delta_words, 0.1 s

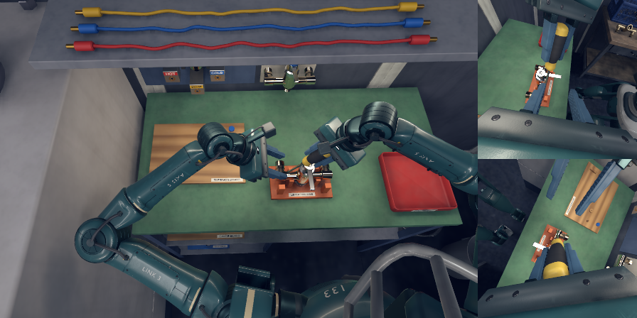R 196 693 312, -37 93 5, -61 -28 74, 29. L 107 689 287, 73 68 2, 2 0 -100, 46. Base. Camera 994, 0 91 40, 100 -1 0

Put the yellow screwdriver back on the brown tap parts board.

R left 9 down 13 near 11 tipaway 10 ccw 23 tipleft 6 close 29 L right 0 tipaway 0 B500500500
